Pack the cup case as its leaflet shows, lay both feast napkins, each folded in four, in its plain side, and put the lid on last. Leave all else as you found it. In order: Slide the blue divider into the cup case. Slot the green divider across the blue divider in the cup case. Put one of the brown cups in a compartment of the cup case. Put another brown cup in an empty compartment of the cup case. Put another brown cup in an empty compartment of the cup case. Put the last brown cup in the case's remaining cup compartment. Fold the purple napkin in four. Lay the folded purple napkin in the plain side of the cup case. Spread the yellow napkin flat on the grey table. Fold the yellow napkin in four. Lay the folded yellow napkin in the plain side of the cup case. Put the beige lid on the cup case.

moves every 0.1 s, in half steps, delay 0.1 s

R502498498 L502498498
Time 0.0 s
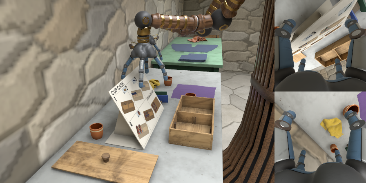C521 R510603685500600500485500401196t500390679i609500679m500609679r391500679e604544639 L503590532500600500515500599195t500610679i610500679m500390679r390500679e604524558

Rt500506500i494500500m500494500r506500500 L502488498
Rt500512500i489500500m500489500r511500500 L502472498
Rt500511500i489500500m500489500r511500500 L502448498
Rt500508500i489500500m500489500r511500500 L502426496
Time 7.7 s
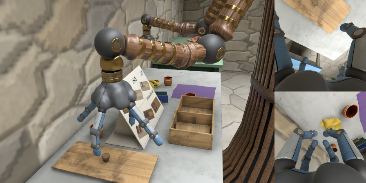C521 R510603684500600500485500401034t500473679i526500679m500526679r474500679e604544639 L479593405500600501554499584165t500594679i646500657m500409679r354500657e564541462

L484502522500572500500t500493500m500511500
L484502522500574500500t500492500m500511500
L484500520500574500500t500492500m500511500
L484500520500572500500t500492500m500512500
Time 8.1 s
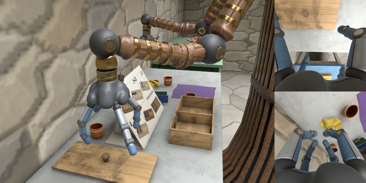C521 R510603684500600500485500401034t500473679i526500679m500526679r474500679e604544639 L475594410501600500590499543143t500585679i646500657m500422679r354500657e564540460

L484500522502572500500t500492500m500512500
L484500522502572502500t500492500m500512500
L484500520500572502500t500492500m500512500
L484502522500572500500t500492500m500512500
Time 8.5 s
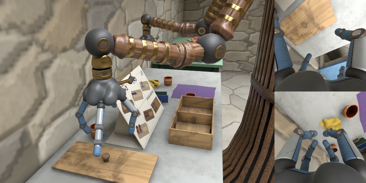C521 R510603684500600500485500401034t500473679i526500679m500526679r474500679e604544639 L471594414500600500599500488119t500575679i646500657m500437679r354500657e564540459

L484500520500572500500t500490500m500512500
L482500520500572500500t500488500m500513500
L482500522500572502500t500488500m500513500
L484500522500574502500t500487500m500513500
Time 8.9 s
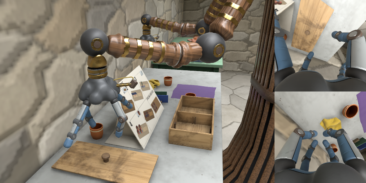C521 R510603684500600500485500401034t500473679i526500679m500526679r474500679e604544639 L466595419501600500578499437091t500562679i646500657m500451679r354500657e563538457

L486502522500574500500t500487500m500513500
L484500520500572500500t500487500m500513500
L484500520502572500500t500487499m500513499
L484500520502572500500t500487499m500513499
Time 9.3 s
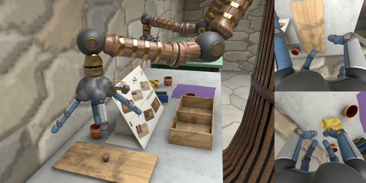C521 R510603684500600500485500401034t500473679i526500679m500526679r474500679e604544639 L462596424501600499532499405059t500546679i646500657m500467680r354500657e561537455

L484500522500572502500t500487500m500506500
L484500522500572502500t500489500m500505500
L484500522500574500500t500488500
L484500520500574500500t500498499i499500501m500506498r501500501
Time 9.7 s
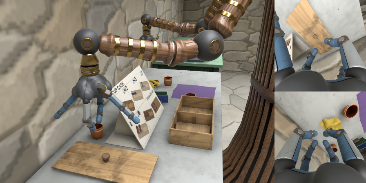C521 R510603684500600500485500401034t500473679i526500679m500526679r474500679e604544639 L458596428501600499477500403035t500530679i646500657m500476679r354500657e560536453

L484500520500572502500t500491495i497500503m500516492r503500503
L486500518500566502500t500497500i499500500m500499500r501500500
L488500518502558500500t500493498i499500501m500507497r501500501
L490500514502548500500t500488494i496500503m500514491r504500503
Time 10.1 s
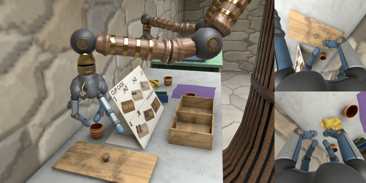C521 R510603684500600500485500401034t500473679i526500679m500526679r474500679e604544639 L454597433500600499430500428019t500522677i644500659m500483676r356500659e558534451

L492498510500538500500t500501502i502500499m500494503r498500499
L496498508500524502500
L500498504500510502500
hold
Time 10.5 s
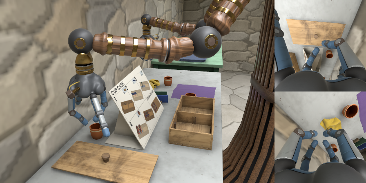C521 R510603684500600500485500401034t500473679i526500679m500526679r474500679e604544639 L452597435500600499415500448022t500522678i645500658m500480678r355500658e556532450

hold
hold
Le494492490
Le496488476
Le496486468
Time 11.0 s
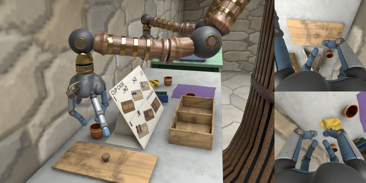C521 R510603684500600500485500401034t500473679i526500679m500526679r474500679e604544639 L452597435500600499415499448026t500523679i646500658m500477679r354500658e557532449

Le496484464
Le494480462
Le494478464
Le494478464
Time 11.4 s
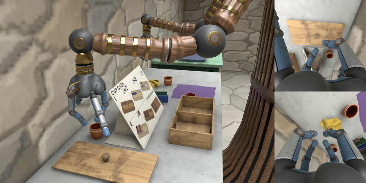C521 R510603684500600500485500401034t500473679i526500679m500526679r474500679e604544639 L453597435500600499415499448026t500523679i646500658m500477679r354500658e557530442

Le492476464
Le492474464
Le490472464
Le490470464
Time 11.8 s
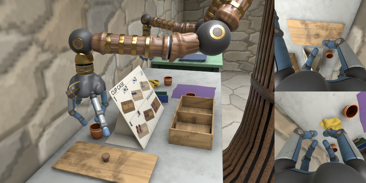C521 R510603684500600500485500401034t500473679i526500679m500526679r474500679e604544639 L452597435500600499415499448026t500523679i646500658m500477679r354500658e558525433

Le488468466
Le486466466
Le486464468
Le484462470
